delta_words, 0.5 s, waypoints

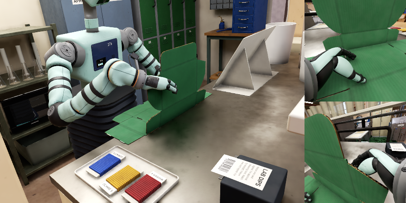R 40 294 786, 49 59 64, 79 -1 -61, 7, tips 13 30 104, 18 49 105, 3 49 105. L 47 440 1029, -42 74 -52, -77 1 64, 66, tips 9 -3 106, 18 -84 106, 9 -81 104. Base. Camera 456, -4 39 92, 100 9 0

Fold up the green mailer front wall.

R left 88 down 18 away 71 tipnear 11 cw 2 tipleft 9 open 1t500499500i500500501m500500500 L left 1 down 5 tipaway 1 tipleft 1 open 9t504508499i499499500m495498501 B500500500
